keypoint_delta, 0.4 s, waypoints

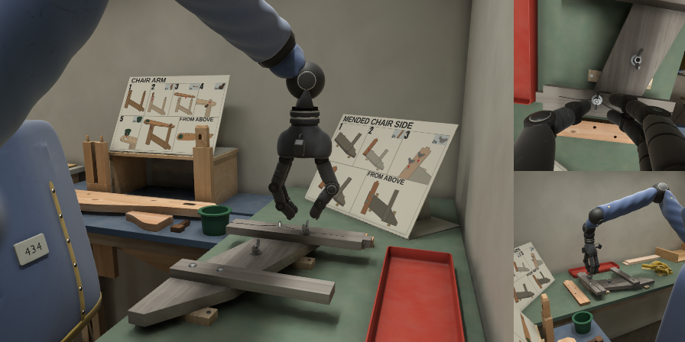R 93 265 867, -1 100 0, -96 -1 29, 27, tips 0 -26 176, 15 24 178, -15 24 178. Base. Camera 1175, 0 21 98, 100 1 0

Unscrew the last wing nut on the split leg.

R503533501503500499505501505t500500501i500500501m500500501 B501500500
